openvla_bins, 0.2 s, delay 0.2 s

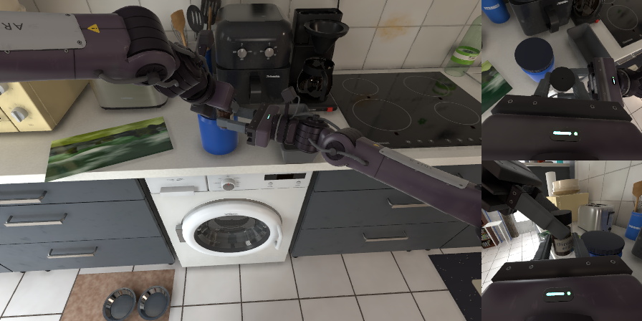R -36 -109 614, -94 -25 25, 35 -67 66, 41. L -38 -132 594, 32 5 95, 89 32 -32, 41. Camera 1483, 0 -70 -72

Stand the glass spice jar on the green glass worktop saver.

128 128 128 128 128 128 173 128 128 128 128 128 128 73
